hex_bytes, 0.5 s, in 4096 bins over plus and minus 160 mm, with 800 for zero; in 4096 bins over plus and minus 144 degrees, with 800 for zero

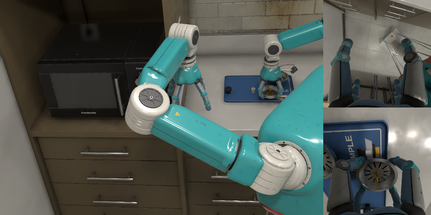R 347 1038 1546, 1 100 0, -82 1 -57, 70, tips 0 -44 123, 39 0 123, 0 40 123, -40 0 123. L 9 769 1139, 0 100 0, 65 0 76, 126, tips 0 73 123, 73 0 123, 0 -73 123, -73 0 123. Base. Camera 1073, -5 57 82, 100 9 0

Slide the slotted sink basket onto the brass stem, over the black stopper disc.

80080080080080080049980075C8048E57F380C8008DE8087187F3805800800800800800800000800800800800800800800800800800800800800800800
